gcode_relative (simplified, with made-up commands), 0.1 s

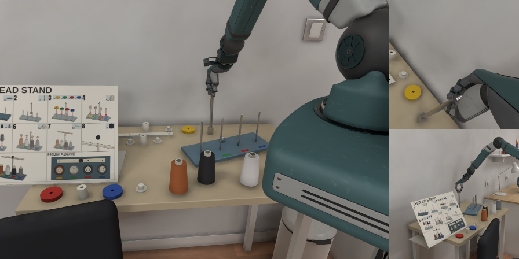R 594 -373 963, 0 0 -100, 81 -59 0, 7, tips 16 38 123, 24 60 125, 6 59 124. Base. Camera 22 497 1309, 54 -72 -44, -79 -61 3

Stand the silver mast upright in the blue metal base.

G91 G1 X0.0 Y0.0 Z0.0 A0.0 B0.0 C0.0 S9.4
M100 (thumb) 1.0 5.8 -0.9
M100 (index) 0.2 -2.3 -0.6
M100 (middle) 0.0 -1.6 -0.7
